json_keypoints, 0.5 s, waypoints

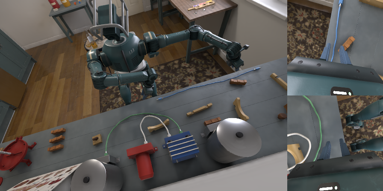R 346 46 114, 0 -43 -90, -100 -1 0, 29. L 347 734 118, 0 42 -91, 100 -1 0, 29. Base. Camera 884 68 880, -58 -2 -82, 23 96 -19
{"right": {"points": [345.6, 97.9, 222.3, 370.7, 46.7, 113.9, 321.4, 46.3, 113.9]}, "left": {"points": [347.5, 683.3, 226.5, 372.1, 734.0, 117.8, 322.9, 734.3, 117.9]}, "base": [0.0, 0.0, 0.000]}

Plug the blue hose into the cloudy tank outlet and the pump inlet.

{"right": {"points": [345.6, 98.6, 222.2, 370.7, 47.2, 113.9, 321.5, 46.8, 113.9]}, "left": {"points": [347.5, 684.0, 225.8, 372.1, 734.6, 117.0, 322.9, 734.8, 117.1]}, "base": [0.9, 61.3, 0.001]}
